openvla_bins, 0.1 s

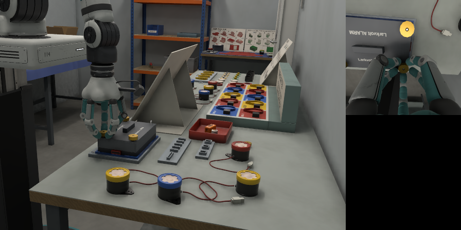R -185 43 909, -4 96 28, -91 8 -41, 28, tips 0 -22 147, 22 -6 146, 13 18 146, -13 18 146, -21 -7 146. Base. Camera 1168, 4 -96 -28

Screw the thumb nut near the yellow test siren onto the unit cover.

128 128 128 130 89 117 49 128 128 128 128 128 128 128 128 128 128 128 128 127 128 129 128 128 128
